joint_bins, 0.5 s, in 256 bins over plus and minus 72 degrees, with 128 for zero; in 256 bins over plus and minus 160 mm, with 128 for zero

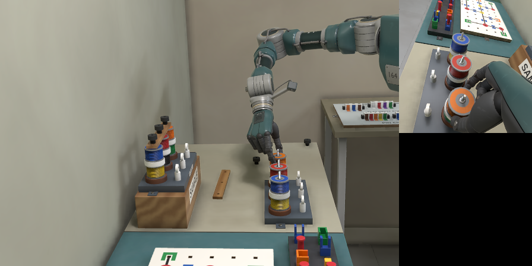R joints 81 61 -99 113 89 -35 16, 470 -85 106, -22 27 -94, 78 62 0, 32, tips 15 13 124, 15 76 126, 7 45 63, -10 43 55, -22 42 51. Torso joints 701. Base. Camera 1220 1091 620, -38 -87 -30, -91 42 -6

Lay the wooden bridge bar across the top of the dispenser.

131 129 130 130 130 124 129 100 128 128 128 128 130 128 127 127 136 128 126 136 128 126 134 128 128 128 128
